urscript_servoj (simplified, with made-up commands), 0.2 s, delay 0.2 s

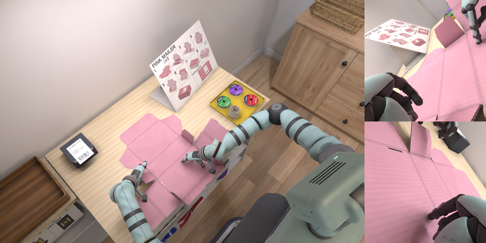R joints 66 39 -81 98 51 -61 78, 491 -38 10, 1 0 -100, 88 48 0, 63, tips 12 -13 102, 12 89 104, 5 37 63. L joints 46 29 -18 64 97 -72 -34, 606 162 51, 13 -22 -97, -48 84 -26, 30, tips 12 -10 91, 13 -68 92, 6 -36 63. Torso joints 272. Base. Camera 179 330 1131, 39 -38 -84, -72 -69 -2
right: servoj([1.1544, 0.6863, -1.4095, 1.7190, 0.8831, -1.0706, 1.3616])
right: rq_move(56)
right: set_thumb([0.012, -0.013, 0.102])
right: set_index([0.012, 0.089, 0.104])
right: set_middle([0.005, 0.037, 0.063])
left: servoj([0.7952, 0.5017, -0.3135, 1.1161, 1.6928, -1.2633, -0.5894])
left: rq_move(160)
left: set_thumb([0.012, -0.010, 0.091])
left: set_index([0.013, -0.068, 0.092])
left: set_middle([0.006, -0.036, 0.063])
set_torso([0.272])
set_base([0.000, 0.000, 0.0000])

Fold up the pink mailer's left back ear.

right: servoj([1.1433, 0.6683, -1.4214, 1.6859, 0.8822, -1.0552, 1.3498])
right: rq_move(105)
right: set_thumb([0.017, -0.005, 0.103])
right: set_index([0.015, 0.074, 0.107])
right: set_middle([0.005, 0.037, 0.062])
left: servoj([0.8450, 0.4370, -0.3803, 1.1677, 1.5920, -1.2170, -0.4481])
left: rq_move(173)
left: set_thumb([0.014, -0.012, 0.090])
set_torso([0.270])
set_base([0.000, 0.000, -0.0002])
